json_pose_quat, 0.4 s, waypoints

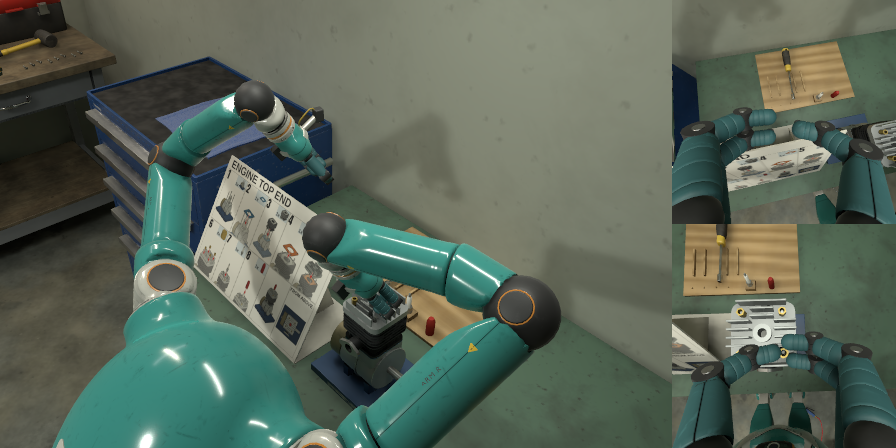R 376 -22 251, 50 -2 -87, 2 -100 4, 2, tips 0 -12 130, 12 6 129, -12 9 131. L 476 252 347, 56 -13 -82, -24 -97 -1, 15, tips 0 17 129, 12 -16 131, -12 -16 130. Base. Camera -200 -572 1017, 52 61 -60, 76 -65 0
{"right": {"position": [0.376, -0.022, 0.251], "rotation": [0.015, 0.966, 0.013, 0.258], "gripper": 0.002, "thumb": [0.000, -0.012, 0.130], "index": [0.012, 0.006, 0.129], "middle": [-0.012, 0.009, 0.131]}, "left": {"position": [0.476, 0.252, 0.347], "rotation": [0.033, 0.946, -0.114, 0.302], "gripper": 0.015, "thumb": [0.000, 0.017, 0.129], "index": [0.012, -0.016, 0.131], "middle": [-0.012, -0.016, 0.130]}, "base": [0.000, 0.000, 0.000]}

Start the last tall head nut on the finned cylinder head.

{"right": {"position": [0.374, -0.023, 0.248], "rotation": [0.015, 0.966, 0.014, 0.256], "gripper": 0.000, "thumb": [0.000, -0.010, 0.128], "index": [0.012, 0.006, 0.130], "middle": [-0.012, 0.005, 0.129]}}
